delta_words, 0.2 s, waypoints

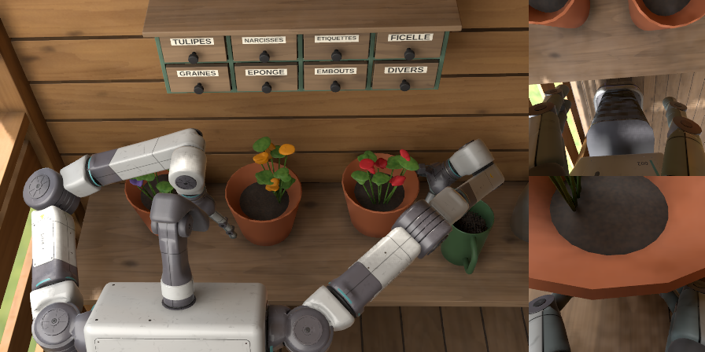R 319 1585 1172, -64 77 3, -6 -9 99, 93, tips 0 -55 145, 12 58 145, -12 53 146. L -224 1380 940, 1 100 1, 99 -1 -16, 126, tips 0 75 145, 12 -74 147, -12 -74 147. Camera 2260, -4 78 62, 100 5 0

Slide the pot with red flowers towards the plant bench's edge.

R left 51 near 30 ccw 1 close 10t500506500i500492502m500493500 L right 0 tipaway 0
